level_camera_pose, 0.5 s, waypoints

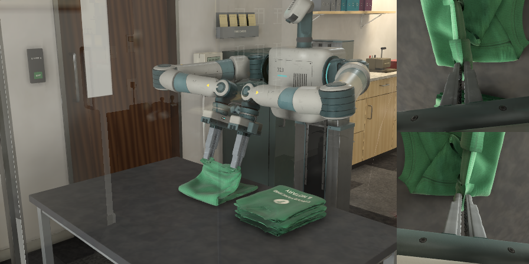R 28 494 1656, -27 93 -24, -70 -36 -62, 6. L 122 496 1547, -27 93 -24, 69 36 62, 6. Base. Camera 610, 0 23 97, 100 2 0
R507624664473593476430464438006 L530624637473593476569536562006 B500500500

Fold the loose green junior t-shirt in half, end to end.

R512632668472593476431463438005 L535633641473593476569536562007
